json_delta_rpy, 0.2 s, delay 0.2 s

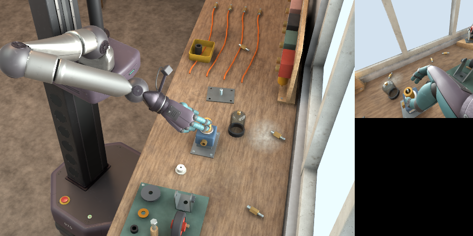R 520 -9 136, 27 71 -65, 94 -35 0, 46, tips 15 17 124, 23 78 125, 7 77 126, -10 40 63, -22 39 56. Base. Camera 1037 -911 1179, -39 58 -71, 82 57 1

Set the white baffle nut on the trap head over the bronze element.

{"arm": {"position": {"x": 1.4, "y": -12.2, "z": 7.8}, "rotation": {"roll": -3.2, "pitch": -1.4, "yaw": 3.7}, "grip": 0.47, "ring": {"ring_x": 0.0, "ring_y": 0.2, "ring_z": 1.3}, "little": {"little_x": -0.6, "little_y": -0.1, "little_z": 1.2}}}
